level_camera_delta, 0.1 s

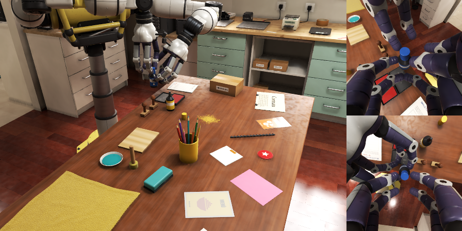R -153 555 1481, 0 100 0, -26 0 -96, 36, tips 29 -31 234, 29 31 234, -29 30 234, -29 -30 234. L -102 622 1485, -59 73 -34, -50 0 87, 34, tips 30 31 234, 29 -29 234, -29 -10 227, -29 10 227. Camera 739, -2 50 87, 100 3 0

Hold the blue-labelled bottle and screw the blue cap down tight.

R498500490501462500501t501500500i500500500m500500500r500500500 L500500500500500500486t500473489i499538484m500516493r500484492
